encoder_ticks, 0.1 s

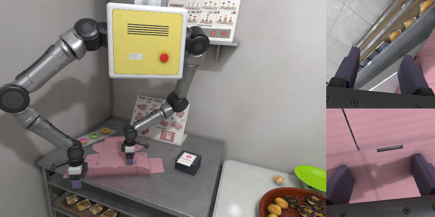R joints 25 1 -112 72 26 -63 12, 148 65 15, 0 0 -100, -100 1 0, 91. L joints -35 48 -52 97 -8 -40 -19, -41 316 32, 1 0 -100, 100 -1 1, 60. Torso joints 695. Base. Camera -911 87 722, 92 -18 -34, -17 -98 5
2337,2057,772,2863,2344,1329,2189,91,1647,2594,1454,3154,1961,1588,1831,60,695,0,0,2048

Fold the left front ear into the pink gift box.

2329,2054,766,2841,2342,1347,2180,91,1693,2602,1442,3169,2018,1562,1799,60,694,0,0,2048
